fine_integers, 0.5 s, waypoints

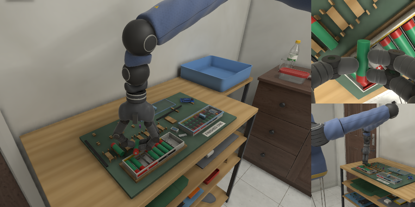R 679 6 66, -3 7 -100, -71 -70 -3, 11, tips 0 -18 159, 15 15 160, -15 15 160. Base. Camera 288 308 520, 61 -61 -50, -70 -71 1
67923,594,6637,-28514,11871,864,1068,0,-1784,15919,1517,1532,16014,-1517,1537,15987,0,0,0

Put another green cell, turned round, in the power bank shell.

64929,767,5851,-30287,1317,1404,0,0,-1197,15604,1517,1208,15833,-1517,1222,15808,-9,-4,0
